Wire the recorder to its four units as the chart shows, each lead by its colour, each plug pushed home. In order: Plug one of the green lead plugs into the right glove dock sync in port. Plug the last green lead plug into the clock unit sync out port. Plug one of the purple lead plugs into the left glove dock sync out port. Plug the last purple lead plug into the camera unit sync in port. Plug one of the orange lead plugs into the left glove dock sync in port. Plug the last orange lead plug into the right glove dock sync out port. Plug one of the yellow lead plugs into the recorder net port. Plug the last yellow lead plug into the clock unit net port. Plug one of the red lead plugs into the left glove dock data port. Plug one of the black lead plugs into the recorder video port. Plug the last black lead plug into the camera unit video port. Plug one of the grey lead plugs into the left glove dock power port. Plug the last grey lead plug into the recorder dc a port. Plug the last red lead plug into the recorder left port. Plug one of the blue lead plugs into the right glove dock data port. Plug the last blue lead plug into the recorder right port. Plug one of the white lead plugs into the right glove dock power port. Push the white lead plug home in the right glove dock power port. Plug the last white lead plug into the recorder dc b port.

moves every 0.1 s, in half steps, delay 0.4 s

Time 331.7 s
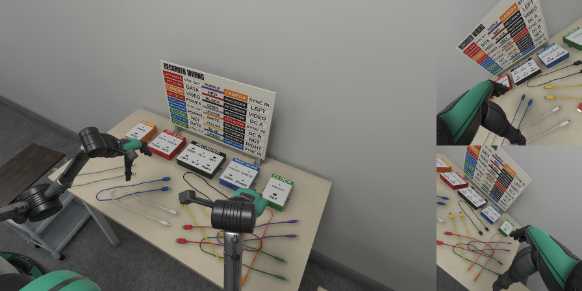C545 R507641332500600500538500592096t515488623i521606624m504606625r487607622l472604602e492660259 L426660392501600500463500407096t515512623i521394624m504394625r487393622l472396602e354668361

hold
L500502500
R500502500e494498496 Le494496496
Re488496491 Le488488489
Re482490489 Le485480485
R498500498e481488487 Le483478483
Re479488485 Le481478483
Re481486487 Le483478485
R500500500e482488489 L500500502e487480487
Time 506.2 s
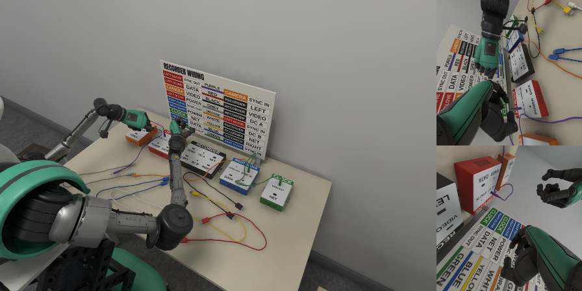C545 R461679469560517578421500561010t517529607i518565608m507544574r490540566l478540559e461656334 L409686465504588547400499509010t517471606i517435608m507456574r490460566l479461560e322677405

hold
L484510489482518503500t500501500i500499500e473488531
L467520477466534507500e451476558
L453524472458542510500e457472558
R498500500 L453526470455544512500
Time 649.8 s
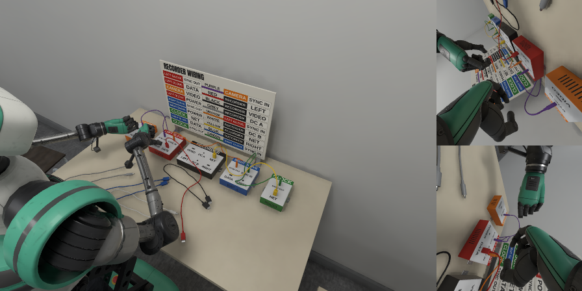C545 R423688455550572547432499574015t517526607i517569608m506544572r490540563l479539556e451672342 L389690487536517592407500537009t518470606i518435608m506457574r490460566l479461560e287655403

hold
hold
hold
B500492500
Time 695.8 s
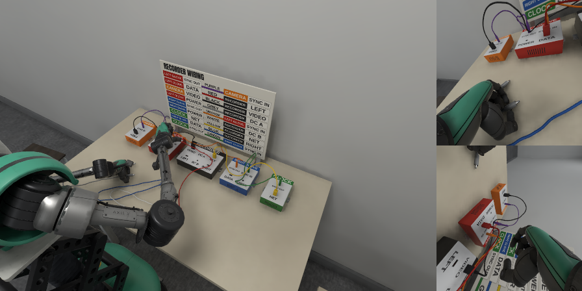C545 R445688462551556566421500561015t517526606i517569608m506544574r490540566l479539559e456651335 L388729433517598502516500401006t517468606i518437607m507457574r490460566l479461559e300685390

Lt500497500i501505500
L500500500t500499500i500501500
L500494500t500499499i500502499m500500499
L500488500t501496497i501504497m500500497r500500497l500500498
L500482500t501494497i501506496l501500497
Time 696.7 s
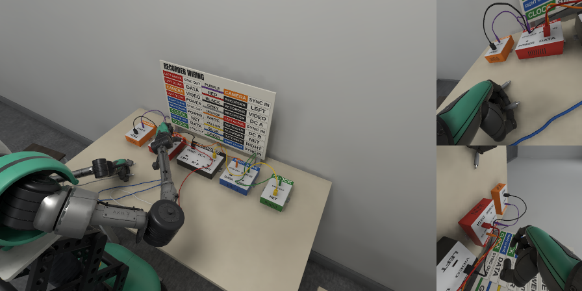C545 R445688462551556566421500561015t517526606i517569608m506544574r490540566l479539559e456651335 L388728433517599503516500401001t517466606i518443608m507457573r490460565l479461559e300685390

L500480500t501493497m500500497r500500497l500500498
hold
Lm500500497r500499497l500499498
hold
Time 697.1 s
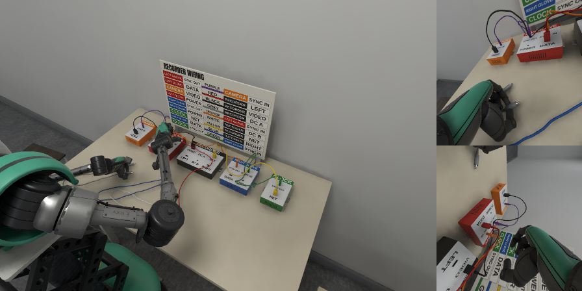C545 R445688462551556566421500561015t517526606i517569608m506544574r490540566l479539559e456651335 L388723433517598503516500401000t517465606i519444607m507457569r490460561l479460555e301685390

hold
L504448506500508506500t502491495i502509495m500499498r499499499l500499499
L509398514499518512500t502490495e528492537
L517382525499534520500t501489495i502510495l500499499e541484562
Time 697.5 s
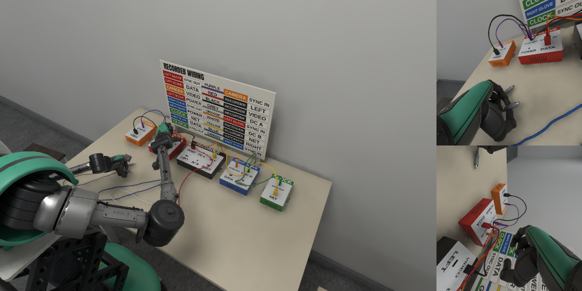C545 R445688462551556566421500561015t517526606i517569608m506544574r490540566l479539559e456651335 L388721433517599503516500401000t517465606i519444608m507457565r490459558l479460553e301685390

L521404533499546530500m500499499r500499499
L524432539500554536500
L526456541504556536500
L526474541509556534500
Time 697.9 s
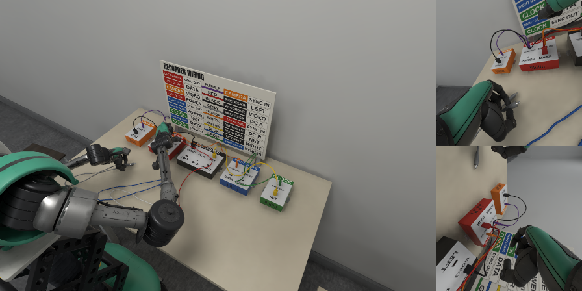C545 R445688462551556566421500561015t517526606i517569608m506544574r490540566l479539559e456651335 L389708435512599502508501400000t518465605i519444608m507456563r490458557l478459552e304685393

L524482541513556535500
L524486539517556533500
R500500500502500498500 L524490539519556531500
R504504496517500489500 L524492539521556527500
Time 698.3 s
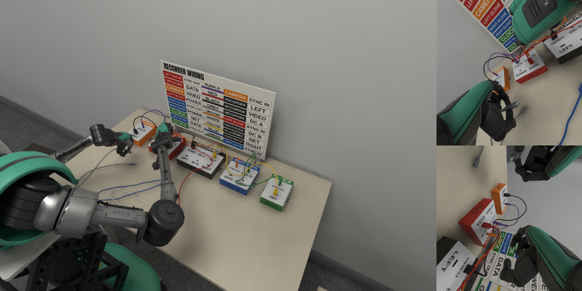C545 R445688462551556566421500561015t517526606i517569608m506544574r490540566l479539559e456651335 L394696444485599506466500406000t517464606i519444608m507455562r490458556l478458551e314678410

R508508494531500477500 L524494539523556525500
R510512490539500472500 L524496539527556523500e482474543
R512512491541500470500 L524498539529556519500e476474543
R515514489541500470500 L524500539531556515500
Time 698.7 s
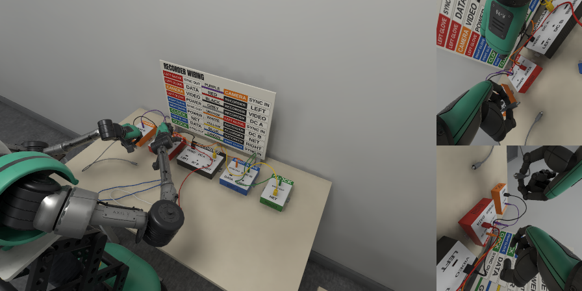C545 R445688462551554566421500561015t517526606i517569608m506544574r490540566l479539559e456651335 L398693452471592524436500423000t517464606i519444608m507455562r490458556l478458551e315674418

R516514491537502470500 L524500539533556513500
R510508492525502479500 L524500539536556510500t503490496i502511494
R504504496 L522500539536556508500
L522502539536556504500
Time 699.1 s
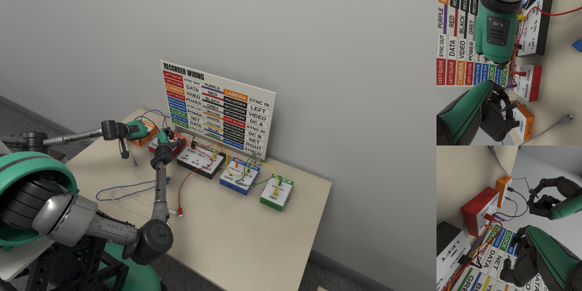C545 R448690461559521578420499560015t517526606i517569608m506544574r490540566l479539559e443667326 L404692462474578557409500458000t517464606i519444608m507455562r490458556l478458551e311667428

L522502539536556500500
L522500539536558496500t503490495i496510493
L522500541534558491500
L524506541535558487500
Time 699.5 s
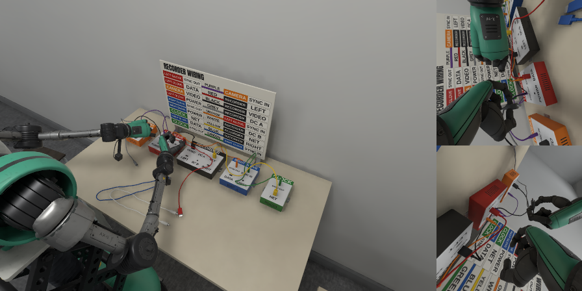C545 R449690460561507579421500561015t517526606i517569608m506544574r490540566l479539559e436673324 L409692470493562579400499491000t517464606i525445608m507455562r490458556l478458551e306664433

L522508539533554487500i502510494
L513510523520536491500
L504504506
hold
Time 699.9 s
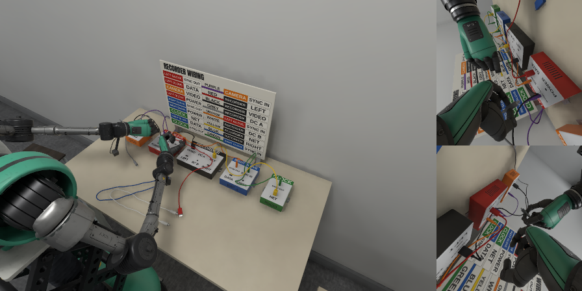C545 R449690460561507579421500561015t517526606i517569608m506544574r490540566l479539559e435673324 L415691478528540587405500530000t519465606i519444608m507455562r490458556l478458551e297659438

hold
hold
hold
L501530488506502500500
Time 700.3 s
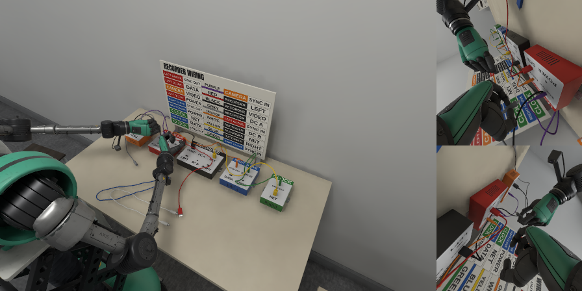C545 R449691460561507579421500561015t517526606i517569608m506544574r490540566l479539559e435673324 L419692482548527584413500549000t519465606i519444608m507455562r490458556l478458551e295659438

L501558478512502501500
L499572478514500501500
L499562486510500502500
L498550494
L498534498502500502500
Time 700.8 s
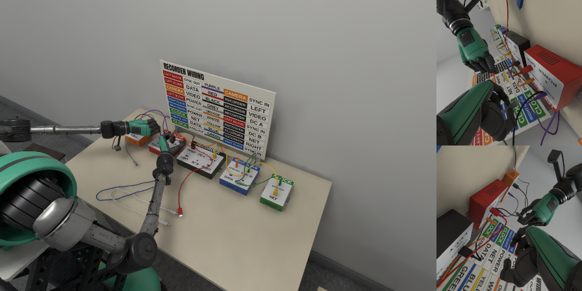C545 R449691460561507579421500561015t517526606i517569608m506544574r490540566l479539559e435673324 L419696481548525584414499550000t519465606i519444608m507455562r490458556l478458551e295665433

L498522500
L500514498
L500510498
L498510498
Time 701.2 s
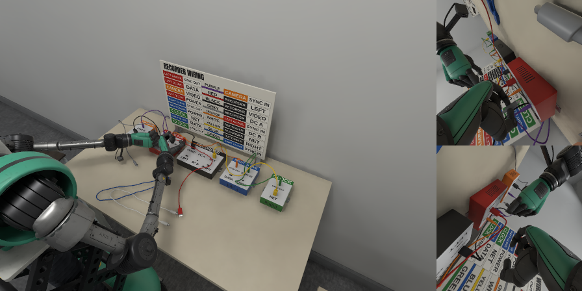C545 R449690460561507579421500561015t517526606i517569608m506544574r490540566l479539559e435673324 L419706478548521585414495550000t519465606i519444608m507455562r490458556l478458551e298672425

hold
hold
R500500500
hold
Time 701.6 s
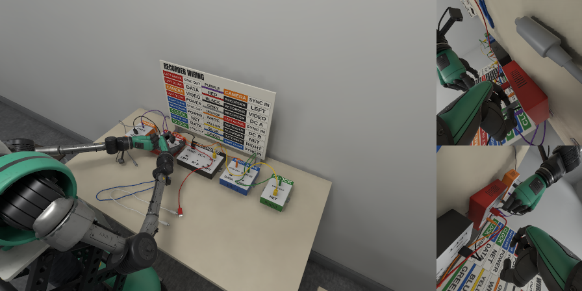C545 R449690460561507579421500561015t517526606i517569608m506544574r490540566l479539559e435673324 L418710478548521585414495550000t519465606i519444608m507455562r490458556l478458551e299674421

Lt501487493i503512492r500499500
L498506500t501484491i503515490
L496508498t502483490i504516489
L496512498t502482490
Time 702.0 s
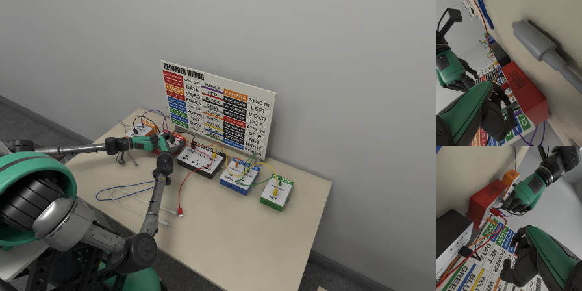C545 R449691460561507579421500561015t517526606i517569608m506544574r490540566l479539559e435673324 L418710478548521585414495550000t519465606i519444608m507455562r490458556l478458551e299674421

L496514500i504517488
L496516500
L496520500
L496522500
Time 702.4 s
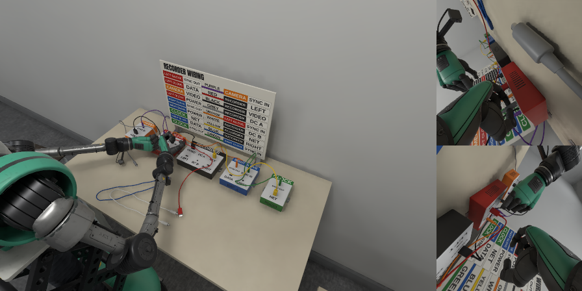C545 R449690459561507579421500561015t517526606i517569608m506544574r490540566l479539559e435673324 L418711477548521585414495550000t518464606i519444608m507455562r490457556l478458551e299674420

L496522502
L496518502
hold
hold
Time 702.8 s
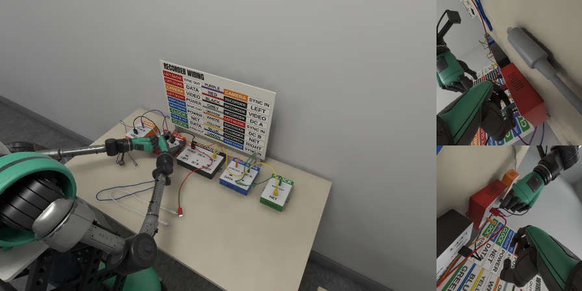C545 R449690459561507579421500561015t517526606i517569608m506544574r490540566l479539559e435673324 L418712477548520585414495550000t517464606i519444608m507455562r490457556l478458551e300676418

hold
R519476487492500508500 L498508500t502491496i502509495
R535458472481500513500 L500500500t501500500i500501500
R548472462475500517500 Lt500501500i500499500
R546504460475500517500 L500496500t500502500i500499500
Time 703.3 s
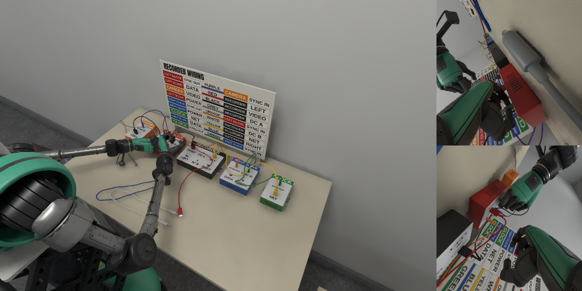C545 R449690459561507579421500561015t517526606i517569608m506544574r490540566l479539559e435673324 L418713477548520585414495550000t516464606i519444608m507455562r490457556l478458551e301676418

R531512473483500511500 L491482486500496500500t500502499i500498499
R512504491 L481458469498492500500t500503501i500498499
R500498500500500502500 L478426461492478500500t500506500i499492499m500501504r500502503l501502502
L478402461484464501500t501504501m500502507r500501503l501503503
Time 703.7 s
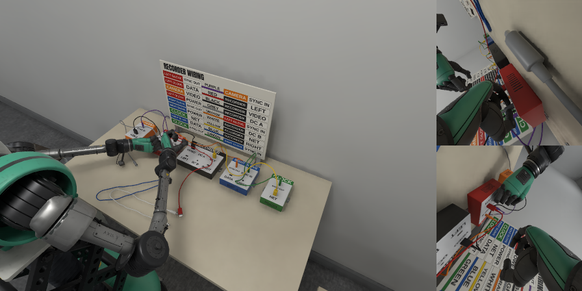C545 R454686454560519578421500561015t517526606i517569608m506544574r490540566l479539559e447663319 L418713477548521585414495550002t516466606i518443609m507455562r490457556l478458551e300675419

L480406459470462507500m500501508r500502507l500502505e492466542
L480426457458470510500m499501507
L480446459447478512500m499500505r500500504l500500503
L478460459443482512500r500500502
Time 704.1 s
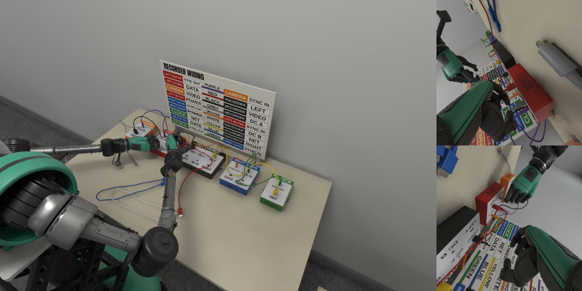C545 R459687451559528576421500561015t517526606i517569608m506544574r490540566l479539559e453656318 L414702472539524589409496541009t516470606i518438608m507456564r490458558l478460552e293672424

L478466461442486509500r500500502l501500502
L480468461440486507500m500500501
L480466461440486507500l501500502
L482468463444488506500r500501501
